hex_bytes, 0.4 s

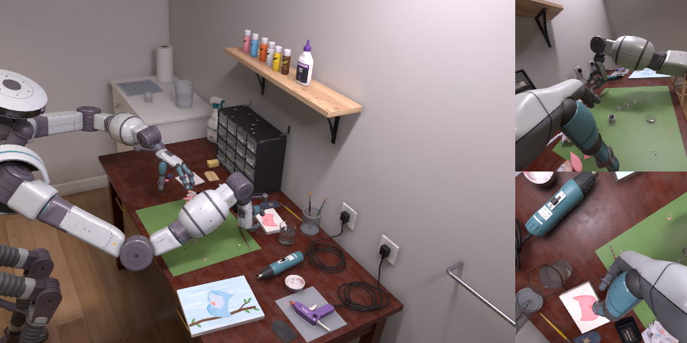R 100 1147 1555, 50 53 68, -31 85 -43, 15, tips 21 33 153, 23 83 155, 9 54 93. L -273 1101 1690, 16 92 -37, -90 29 32, 119, tips 21 13 152, 30 -130 154, 6 -130 155. Camera 1976, 4 51 86, 100 -8 0

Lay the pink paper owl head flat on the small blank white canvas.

7617704C9800802801A8B7FE74C8047F78B280B8008008008087FB8047FF801802000800800800800800800800800800
